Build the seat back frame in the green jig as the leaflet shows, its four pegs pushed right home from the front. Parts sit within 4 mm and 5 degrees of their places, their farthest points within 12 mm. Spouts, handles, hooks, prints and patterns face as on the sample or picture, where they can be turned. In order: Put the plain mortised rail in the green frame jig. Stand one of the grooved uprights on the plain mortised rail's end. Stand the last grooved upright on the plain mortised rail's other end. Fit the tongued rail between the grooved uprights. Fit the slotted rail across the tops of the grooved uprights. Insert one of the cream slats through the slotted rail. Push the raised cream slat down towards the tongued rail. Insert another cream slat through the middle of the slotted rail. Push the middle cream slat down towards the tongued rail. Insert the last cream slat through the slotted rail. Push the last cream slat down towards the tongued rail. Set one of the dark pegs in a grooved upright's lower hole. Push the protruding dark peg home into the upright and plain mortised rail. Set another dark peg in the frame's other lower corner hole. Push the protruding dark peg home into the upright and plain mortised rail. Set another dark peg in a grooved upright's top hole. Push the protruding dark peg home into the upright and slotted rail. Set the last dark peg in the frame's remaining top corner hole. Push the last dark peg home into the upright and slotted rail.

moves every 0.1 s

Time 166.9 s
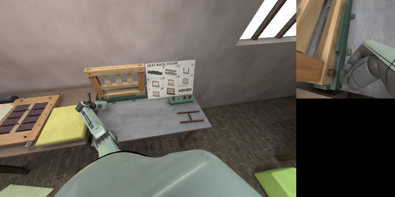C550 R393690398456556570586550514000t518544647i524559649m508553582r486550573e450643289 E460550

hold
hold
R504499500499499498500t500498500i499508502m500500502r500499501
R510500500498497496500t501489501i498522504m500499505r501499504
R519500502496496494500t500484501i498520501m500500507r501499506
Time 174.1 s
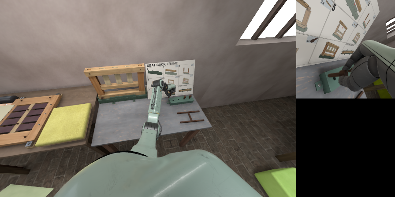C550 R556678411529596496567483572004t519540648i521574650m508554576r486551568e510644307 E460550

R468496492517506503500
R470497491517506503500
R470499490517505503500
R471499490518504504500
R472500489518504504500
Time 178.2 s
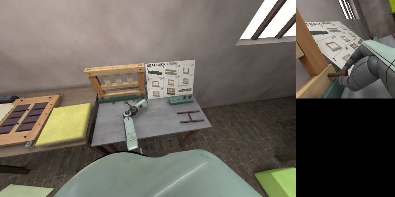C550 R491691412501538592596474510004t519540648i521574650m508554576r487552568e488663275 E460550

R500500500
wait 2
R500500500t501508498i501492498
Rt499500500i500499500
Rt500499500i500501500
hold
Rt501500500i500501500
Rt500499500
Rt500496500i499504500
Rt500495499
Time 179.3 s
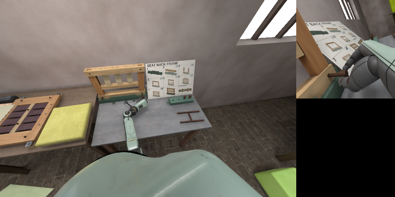C550 R492691412501538592596474510009t519537649i521577651m508554576r487552568e488663274 E460550

Rm500500502r500499502
Rt500499500r500497507
R500500497m500499508r500497508
R501500491i500499500m500499505r500498508
R502500487m500497506r500499505
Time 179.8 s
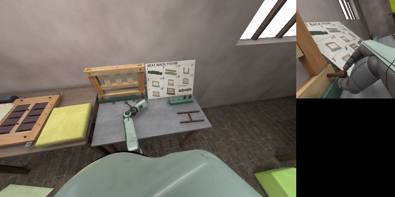C550 R492691410501538592596474510013t519533648i520580650m509552583r487549576e488664272 E460550

R502500487t501499500m500498505
R502500491r500500502
R501500496r500500501
Rm499501502
hold
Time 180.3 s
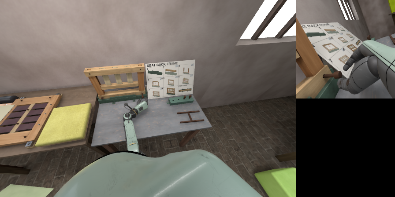C550 R492691406501538592596474510013t520533648i520579651m508551588r487548580e489665268 E460550

Rm500501501
Rt500503500i501495499m500502501
Rt500504500i501493499
Ri501494500
Rt500503500
Rt500503500i500496500
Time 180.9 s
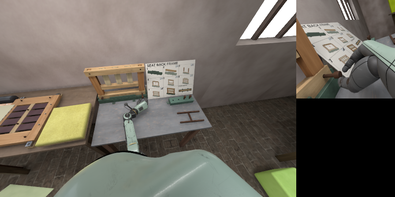C550 R492691406501538592596474510007t520537648i522573650m508553589r487548580e489665268 E460550

Rt499503500i500495500
Rt499504500i500495500
Rt500504500i501495500
Rt500504500i500495500
Rt500504500i500495500
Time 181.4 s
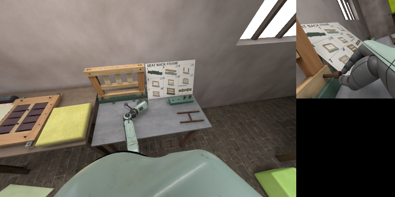C550 R492691406501538592596474510000t519542648i522565651m508553589r487548580e489665268 E460550

Rt500504500
Rt500504500
R501500500t500504500i500499500
Rt500504500
R501500500t501503499i501496499
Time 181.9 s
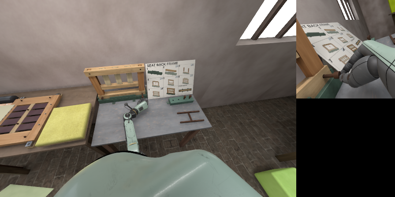C550 R493691406501538592596474510000t519547649i522563650m508553589r487548580e489665268 E460550

Rt501504499i501495499m500500497r500500497
Rt500504499m500500496
Rm500500496r500500496
Rm500500497r500501497
R500500501m500500497
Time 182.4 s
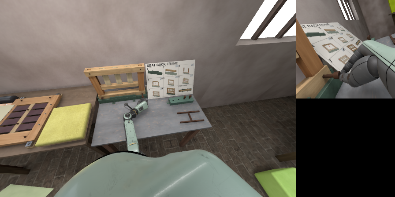C550 R493691406501538592596474510000t519547649i523562650m508553584r487549575e489665268 E460550

R500500502r500501498
R500499504
R499499505
R498499505t501510497i501490497
R498499506t503523491i504476490
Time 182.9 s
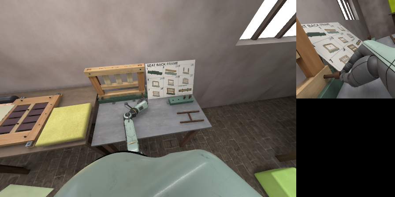C549 R493691408501538592596474510000t519548649i522562650m508553583r487550573e489665270 E460550

R498499508t506537481i508463479m500500498r500500498
R498500509t505530486i506469485m500500496r500501497
R497500510t507540479i509459475
R497500511m500501497r500501497
R496499512m500501497
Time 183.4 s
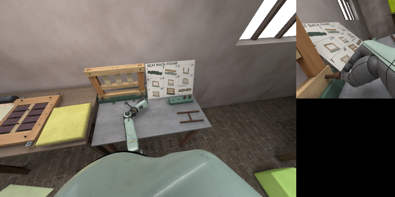C549 R492691411501538592596474509000t517549648i523560650m508554578r487551569e488664273 E460550

R496500513
R496500512r500501499
hold
hold
hold
R497500510
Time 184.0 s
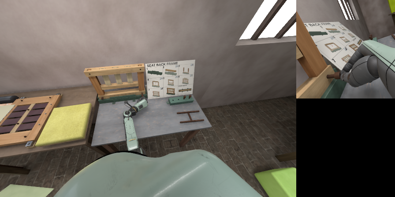C549 R492691412501538592596474509000t517549648i523560650m508554576r487552568e488664275 E460550

R496500513
R496500515
R496499515
R496500515
R496500515
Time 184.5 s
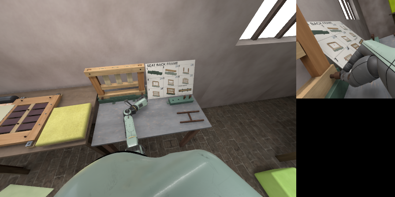C549 R492691416502538592596474509000t517549648i523560650m508554576r487552568e487662279 E460550

R495499516
R495500516
R495500515
R495499515
R495500515
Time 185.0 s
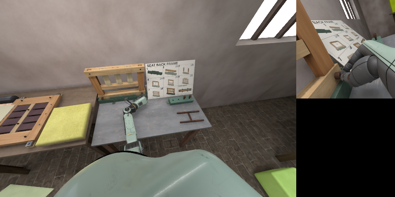C549 R491691421502538592596474509000t517550648i523560650m508554576r487552568e485660284 E460550

R496500514
hold
hold
R497500506
R498500500
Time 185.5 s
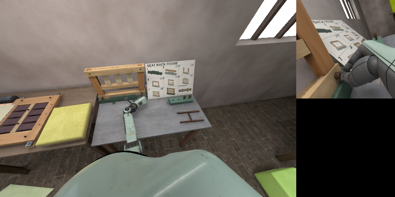C549 R491691420501538592596474509000t517550648i523560650m508554576r487552568e485659284 E460550

R499500493
R500500487
R501500485t508536481i508461477m500500499r500500499
R501499489t506524490i505476489m500500501r500499501
R501500495m500500502r500499502
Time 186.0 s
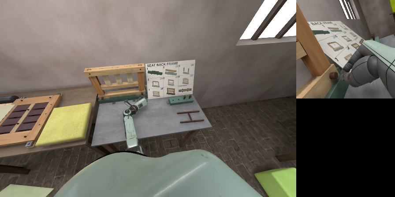C550 R491690415501538592596474510000t517550648i523561650m508554576r487551568e487662277 E460550

R500500499t506525489i505474488m500499503
Ri505475488
Rt505523490i504476489r500499501
Rt506529486i506470485m500500501
R501500499t507534482i508465480m500501498r500501499
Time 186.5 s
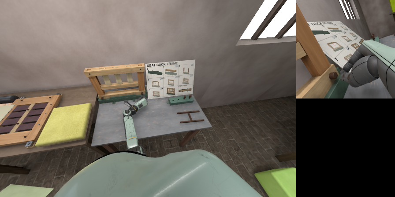C550 R491691414501538592596474510000t517550648i523561650m508553579r487550570e487662277 E460550

R503500498498499499500t505521489i504478489m500500501r500500501
R505499495496498497500t503496498i500506500m500499506r500499506
R510498495495497495500t502479501i498525503m500500507
R515498497493497494500t501478501i498526502m500500508r500499507
R521499499491497493500t500483501i498517500m500500503r500499505
